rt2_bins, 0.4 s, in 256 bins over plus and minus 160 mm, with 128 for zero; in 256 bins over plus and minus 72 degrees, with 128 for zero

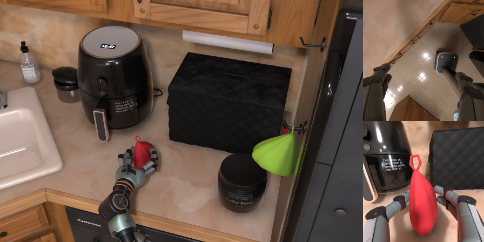R 700 -440 68, 73 -69 -4, -69 -73 0, 48, tips 0 -34 145, 12 28 147, -12 35 147. L 324 498 386, 0 0 -100, 0 -100 0, 126, tips 0 75 145, 12 -74 147, -12 -74 147. Camera -225 -90 1027, 68 -36 -64, -47 -88 0

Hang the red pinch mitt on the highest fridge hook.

0 128 128 129 128 128 128 195 128 135 127 128 125 127 128 123 127 128 128 128 128 128 128 0 128 128 128 128 128 128 128 128 128
